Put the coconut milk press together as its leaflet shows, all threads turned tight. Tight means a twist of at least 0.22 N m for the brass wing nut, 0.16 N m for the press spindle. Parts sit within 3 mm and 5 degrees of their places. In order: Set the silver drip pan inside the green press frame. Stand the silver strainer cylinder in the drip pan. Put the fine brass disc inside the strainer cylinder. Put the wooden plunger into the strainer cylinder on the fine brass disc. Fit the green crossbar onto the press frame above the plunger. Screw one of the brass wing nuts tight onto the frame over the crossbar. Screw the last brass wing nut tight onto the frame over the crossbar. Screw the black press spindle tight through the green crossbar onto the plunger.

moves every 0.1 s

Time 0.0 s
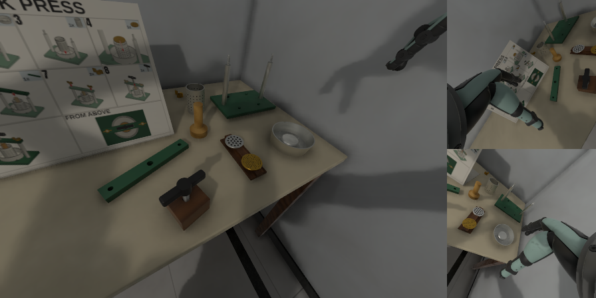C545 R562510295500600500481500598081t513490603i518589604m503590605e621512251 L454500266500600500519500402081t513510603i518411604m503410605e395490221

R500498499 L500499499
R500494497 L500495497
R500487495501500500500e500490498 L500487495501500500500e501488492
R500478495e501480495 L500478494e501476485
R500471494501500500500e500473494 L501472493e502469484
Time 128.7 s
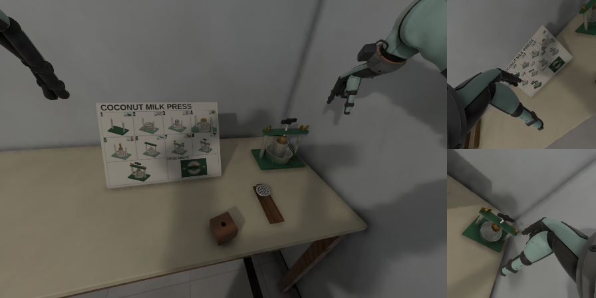C535 R582530356500600500505500600054t513493604i512583606m505536562e612524277 L449515288500600500521500402081t513510603i518411604m503410605e393497228

hold
hold
hold
hold
hold
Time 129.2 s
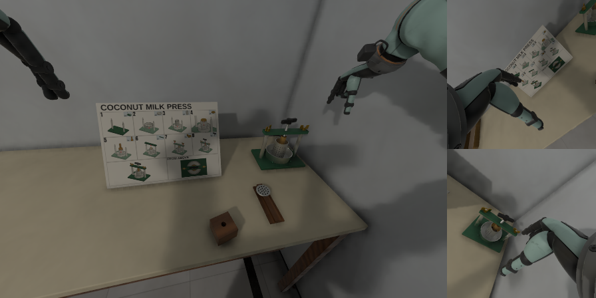C535 R582530356500600500505500600054t513493604i512583606m505536562e612524277 L449515288500600500521500402081t513510603i518411604m503410605e393497228

hold
hold
hold
hold
hold
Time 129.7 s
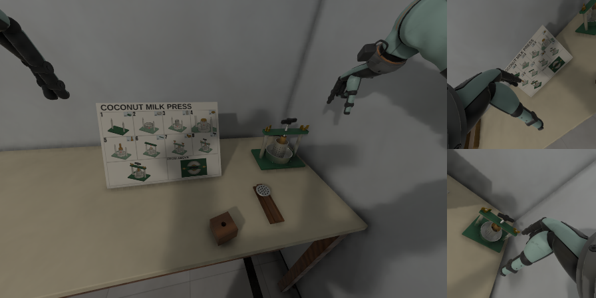C535 R582530356500600500505500600054t513493604i512583606m505536562e612524277 L449515288500600500521500402081t513510603i518411604m503410605e393497228

done
